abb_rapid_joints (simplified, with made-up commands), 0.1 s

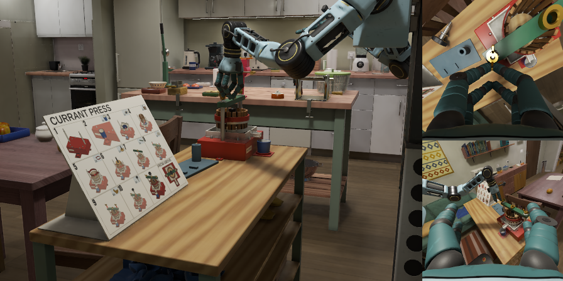R joints -33 22 58 142 -59 84 -127, 303 -288 458, 51 84 -20, 81 -54 -23, 112, tips 19 -66 131, 19 66 131, -19 66 131, -19 -66 131. L joints 41 10 -37 84 33 -103 94, 534 58 240, 12 -7 -99, -56 -83 -1, 0, tips 19 6 130, 19 -8 131, -19 -5 130, -19 5 130. Torso joints 865. Base. Camera 22 1575 424, 35 -91 -21, -93 -36 0
T_ROB_R: MoveAbsJ [-32.9,21.6,58.4,142.3,-58.8,84.1,-127.4], v10, fine, tool0;
T_ROB_R: g_MoveTo 111.7;
T_ROB_R: Set_thumb [18.6,-65.9,131.1];
T_ROB_R: Set_index [18.6,65.7,131.2];
T_ROB_R: Set_middle [-18.6,65.7,131.2];
T_ROB_R: Set_ring [-18.6,-65.7,131.2];
T_ROB_L: MoveAbsJ [41.2,10.3,-36.9,84.2,32.9,-103.1,94.0], v10, fine, tool0;
T_ROB_L: g_MoveTo 0.0;
T_ROB_L: Set_thumb [18.6,6.4,130.2];
T_ROB_L: Set_index [18.6,-8.1,130.5];
T_ROB_L: Set_middle [-18.6,-5.4,129.7];
T_ROB_L: Set_ring [-18.6,5.3,129.8];
Set_torso [865.5];
Set_base [0.0,0.0,0.0];

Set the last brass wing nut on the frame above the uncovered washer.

T_ROB_R: MoveAbsJ [-32.9,21.5,58.4,142.3,-58.8,84.0,-127.4], v10, fine, tool0;
T_ROB_R: Set_thumb [18.6,-65.8,131.2];
T_ROB_L: MoveAbsJ [40.9,10.4,-36.9,83.9,32.7,-102.5,93.9], v30, fine, tool0;
T_ROB_L: g_MoveTo 0.4;
T_ROB_L: Set_thumb [18.6,-5.5,124.5];
T_ROB_L: Set_index [18.6,11.8,119.6];
T_ROB_L: Set_middle [-18.6,10.4,120.7];
T_ROB_L: Set_ring [-18.6,-10.8,120.7];
Set_base [0.1,-0.1,0.0];
